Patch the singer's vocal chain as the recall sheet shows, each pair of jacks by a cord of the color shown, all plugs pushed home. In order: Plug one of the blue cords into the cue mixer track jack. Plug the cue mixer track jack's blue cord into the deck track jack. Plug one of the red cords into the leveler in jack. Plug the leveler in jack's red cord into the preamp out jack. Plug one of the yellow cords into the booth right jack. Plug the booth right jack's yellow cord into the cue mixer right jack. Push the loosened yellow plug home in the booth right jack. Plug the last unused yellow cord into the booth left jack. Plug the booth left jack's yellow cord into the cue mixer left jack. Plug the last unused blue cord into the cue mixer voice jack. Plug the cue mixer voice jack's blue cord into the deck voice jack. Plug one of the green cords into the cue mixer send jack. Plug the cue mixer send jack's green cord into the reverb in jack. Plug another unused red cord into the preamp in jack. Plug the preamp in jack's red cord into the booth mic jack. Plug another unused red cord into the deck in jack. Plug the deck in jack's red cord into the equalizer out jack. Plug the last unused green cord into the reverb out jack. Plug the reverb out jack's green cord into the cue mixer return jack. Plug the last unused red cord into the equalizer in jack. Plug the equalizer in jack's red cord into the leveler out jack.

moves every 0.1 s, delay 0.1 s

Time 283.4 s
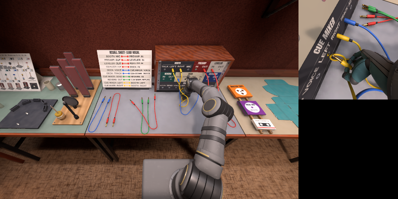C549 R562668406446570547575565487000t514532590i517551590m505538553e564591312 E500549

R499501508
R500500508
R501500507
R501499506
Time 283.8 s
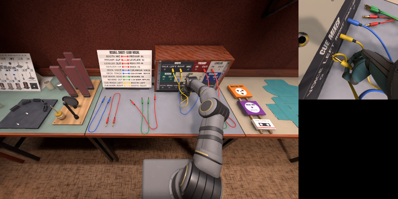C549 R561668409446571546575565487000t514532590i517551590m505538553e563595313 E500549

R501498503502501500500
R503496502504503500500
R505493500506504500500
R506492500507505500500
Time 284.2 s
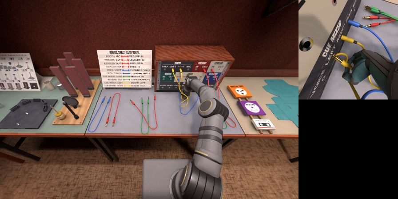C549 R562668410447570548575565488000t514532590i517551591m505538553e562595314 E500549

R506491500508505500500
R506492499507505500500
R505493499506505500500
R504493499505504500500
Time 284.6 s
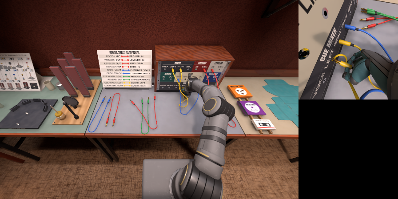C549 R564665410450565557574566489000t514532590i517551591m505538553e564590311 E500549

hold
hold
R501499500
hold
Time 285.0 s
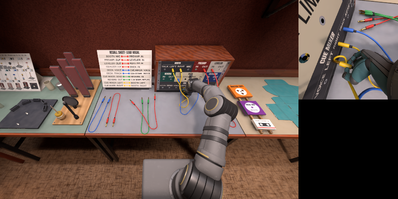C549 R564664409451563560574567489000t514532590i517551591m505537553e564587310 E500549

hold
R501499502
R501499503
R500499506
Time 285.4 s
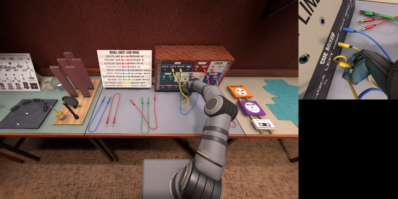C549 R565664410451563560574567489000t514532590i517551591m505537553e565587310 E500549

R500500508
R500500509
R501499510
R500499509
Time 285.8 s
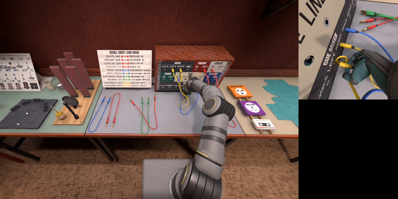C549 R565664412451563560573567489000t514532590i517551591m505538553e564589311 E500549

R500499508
hold
hold
hold
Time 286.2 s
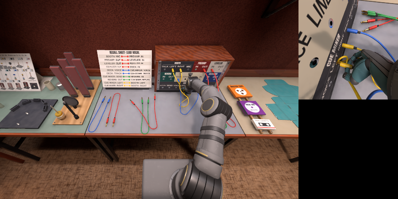C549 R565664413452564560573567489000t513532589i516551590m505538552e563591313 E500549

hold
Rt502507496i500492497m500500501
R500499503t502501499i500498499m500499504
R500499502t501493501i499504501m500498507
Rt502490502i499506501m500500506
Rt501489503i499505501m500500506
R499501500t500493500i499504500
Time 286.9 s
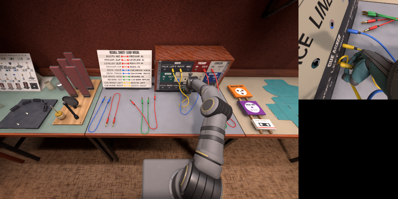C549 R565664413452563560574567489006t514527590i515554591m505536557e563591312 E500549

R500502497t500498499m500501505
R501502494i499502500m500501505e507495494
R503502490m500501505
R504502486t500504499i501496499m500501501
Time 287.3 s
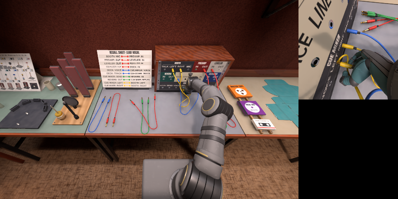C549 R565663413452563561574567489013t515521590i514558591m505536561e564590311 E500549

R504502486t500507498i501493498m500500497
R503502488t500509497i501491497
Rt501506498i501495498m500500497
R501500496t500502500i500499500m500500497
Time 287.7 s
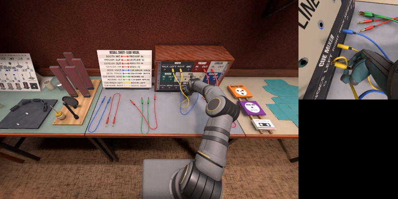C549 R566664409452563560574567489004t515527589i515552589m505536560e566587309 E500549

R501500498t500500501i499501502
Rm500500497
hold
Rt500500501i500500501m500501499
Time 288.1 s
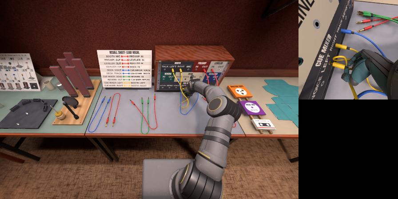C549 R566664408451563560574567489002t515529589i515550590m505536557e566586308 E500549

Rm500501501
Rm500500502
Rt500503499i500498499m500500502
Rt501505498i501496498
Rt501507497i501494497m500501498
Rm500500497
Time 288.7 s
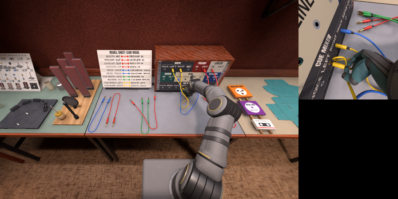C549 R566664408451563560574567489000t515531589i516547589m505537558e566586308 E500549

Rt500505498i500496499
Rm500500498
Rt500505498m500501498
Rt500506497i501495498
hold
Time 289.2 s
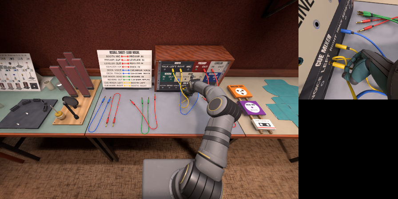C549 R566664408452563560574567489000t515532590i516546590m505538553e566586308 E500549

Rm500500499
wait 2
R500500501
R500500504
R500500509
R500500513t501507497i501494498
R500500516t502508497i501493497
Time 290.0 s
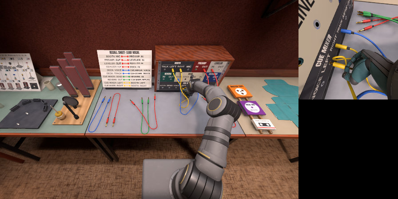C549 R566664409452563560574567489000t514532589i516546590m505538553e566587309 E500549

R500499519t502509496i501492496
R500500518t503511495i502491495
R500499517t503512494i502490495
R500500515t503513493i502489494
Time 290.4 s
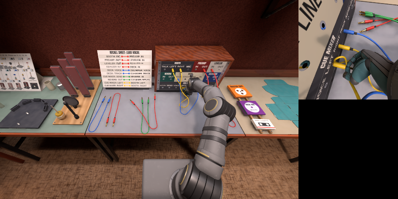C549 R566664412452564560574567488000t514534588i516545589m505538553e565591312 E500549

R501499515i502490496
hold
hold
hold
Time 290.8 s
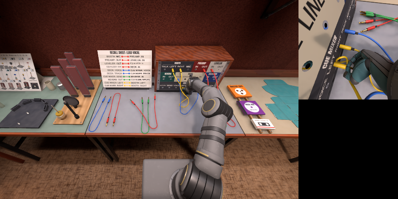C549 R566664413452564560573567488000t513535588i516544587m505538552e564592314 E500549

hold
R501498509
R501498504
R501502503499500500500
R501503504
